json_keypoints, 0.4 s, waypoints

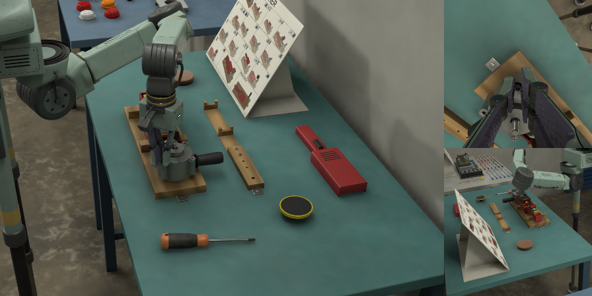R 455 -240 101, 0 0 -100, -75 67 0, 8. Base. Camera 178 -1494 974, 26 79 -55, 95 -30 3
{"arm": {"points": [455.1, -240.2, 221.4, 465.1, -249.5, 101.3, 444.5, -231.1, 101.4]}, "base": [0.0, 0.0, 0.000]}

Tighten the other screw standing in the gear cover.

{"arm": {"points": [454.9, -235.3, 221.3, 453.1, -245.4, 101.3, 455.9, -225.6, 101.3]}}
